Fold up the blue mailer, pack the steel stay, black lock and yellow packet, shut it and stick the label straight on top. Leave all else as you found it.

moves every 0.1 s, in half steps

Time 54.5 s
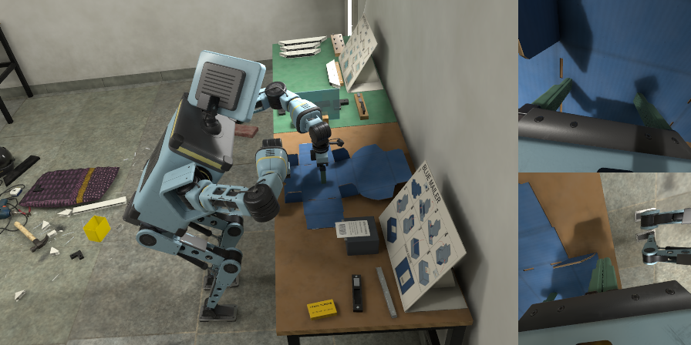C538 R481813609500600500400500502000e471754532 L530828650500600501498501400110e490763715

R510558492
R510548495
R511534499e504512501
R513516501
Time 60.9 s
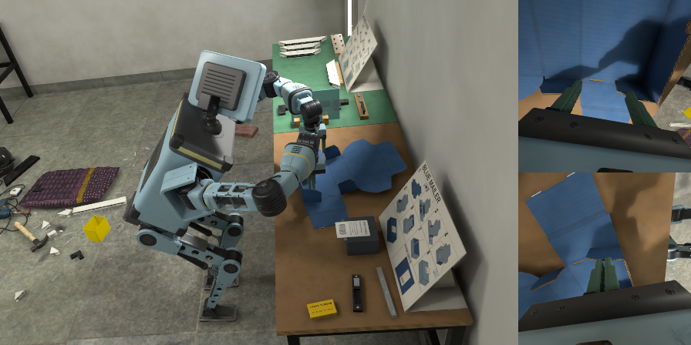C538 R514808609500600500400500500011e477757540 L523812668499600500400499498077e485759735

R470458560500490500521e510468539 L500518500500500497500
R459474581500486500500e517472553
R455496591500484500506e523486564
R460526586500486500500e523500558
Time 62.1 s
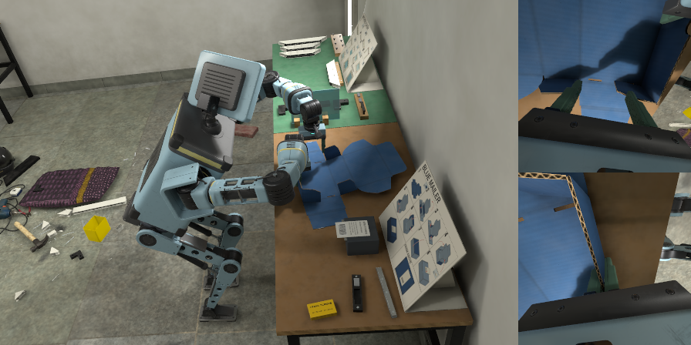C538 R501825633499600500401499486003e485762558 L522812667498600499400498498077e485759735

L503516500
L503490500
L503462500
R504516504500504500500 L503440500
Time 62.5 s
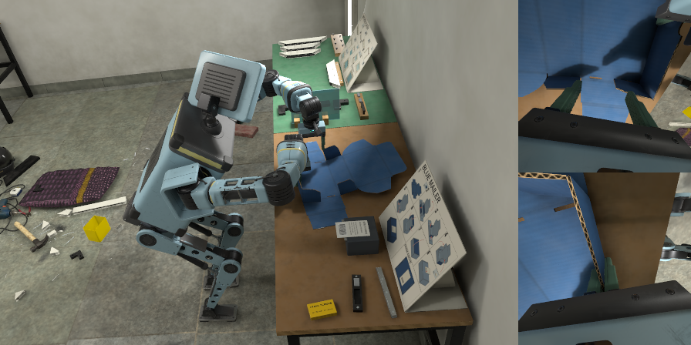C538 R501825633500600500401500486003e485762558 L522807667499600500400499498078e484758734

R507516507500508500500 L510442501500500497506e494466492
R508516510499512501500 L533468503500502500500
R508516510499514501500 L555490504500502500508
R508516510499512501500 L568504505500504500500
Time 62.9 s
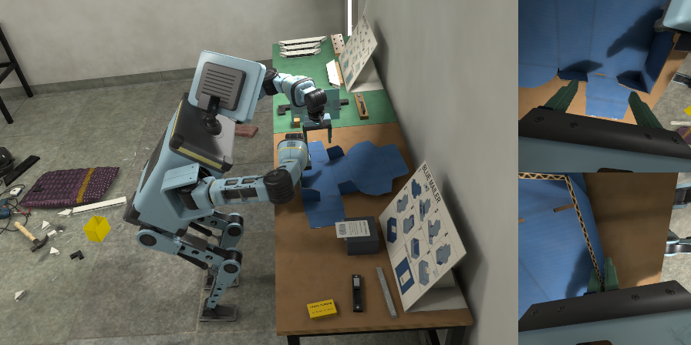C538 R502825634501600500400501493003e486762559 L528800668500600500400500499089e485754731

R508516510499512501500 L571504505500504500505
R506516508499514501500 L570504504500504500500
R506518508499514501500 L570504504501504499506
R504528504 L568504505e511502446
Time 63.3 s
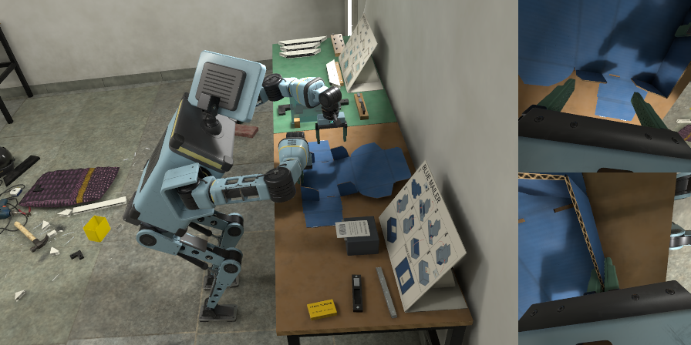C538 R504825637502600500400502502003e486762562 L544801669499600500400499502100e488757722

R501538501e503512506 L565504505499502499500e510502444
R500540500 L544502502499502499500
L518504500
hold
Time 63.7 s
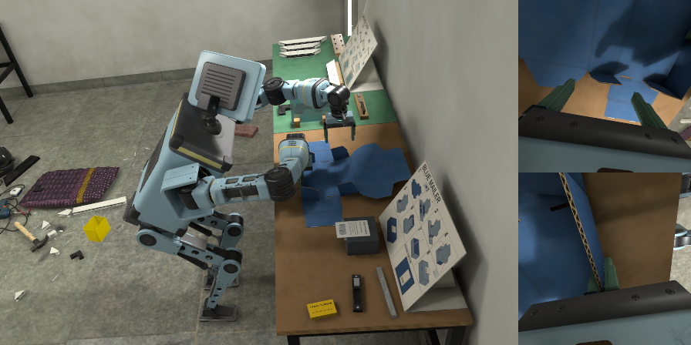C538 R504827637502600500400502502003e486762562 L551801670499600500400500503100e489757713

hold
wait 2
L504502501
hold
hold
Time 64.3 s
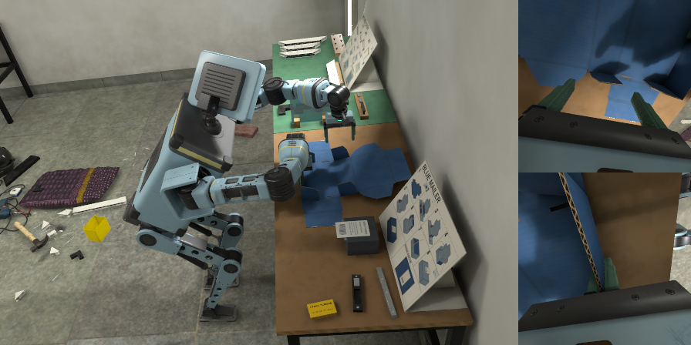C538 R504827637502600500400502502003e486762562 L552801670500600500400500503100e489757714

hold
L499548501
L496588502
L493592505500498500500
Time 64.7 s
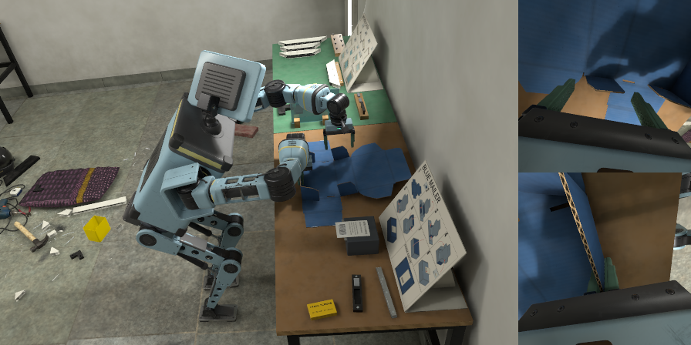C538 R504827637502600500400502502003e486762562 L551810670500600500400500503100e490762716

L492566500
L489538501e501508514
L486514501e498494514
L480486501e495488520
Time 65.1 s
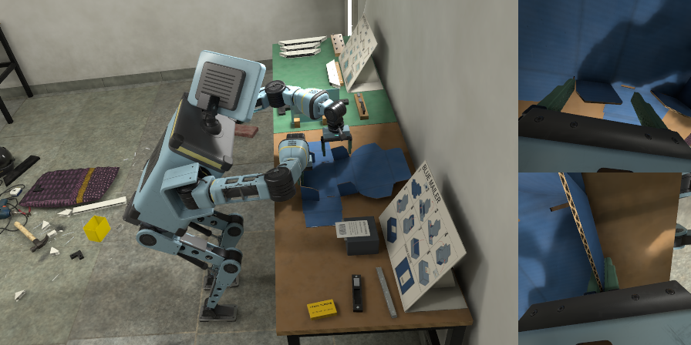C538 R504827637502600500400502502003e486762562 L548819670501600500400501502101e489765721

L475472501500500500489
L472466501
L470470500500500503478
L467478500
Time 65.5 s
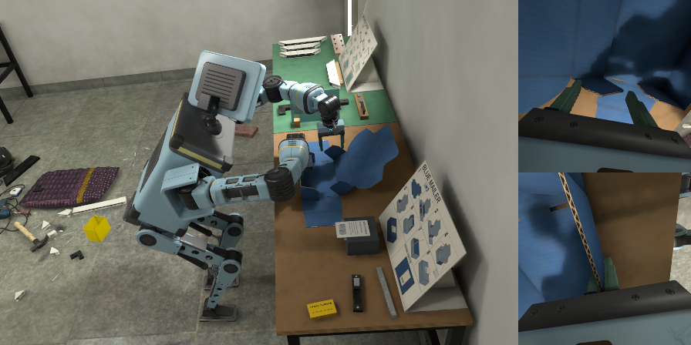C538 R504827637502600500400502502003e486762562 L543812670502600499400502502079e488761726

L462488500500502506488
L460496502
L459502501500500506488
L459506501e493494523
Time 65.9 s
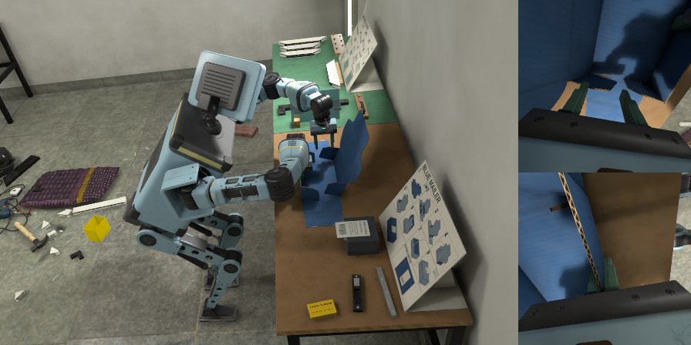C538 R504827637502600500400502502003e486763562 L534809671501600500400501502056e486759731

L459512501
L456520501
L456526501
L473524503
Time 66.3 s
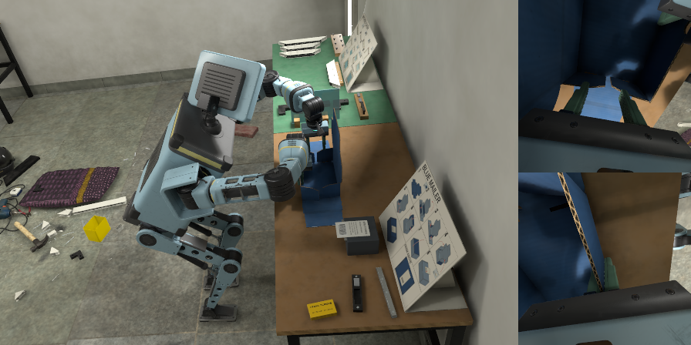C538 R504827637502600500400502502003e486762562 L526811671502600499400502502054e484759736

L486526501
hold
hold
R497512497499502504519
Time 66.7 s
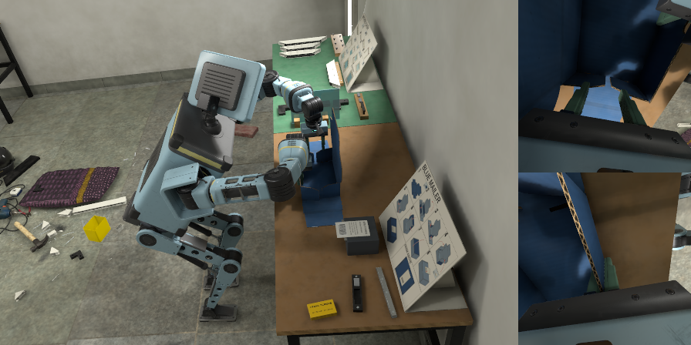C538 R504827637502600500400502501003e486762562 L526811671501600499400501502053e484760737

R494504497499500504500
R499500499500498503500
R503492497 L496526502
R502458486
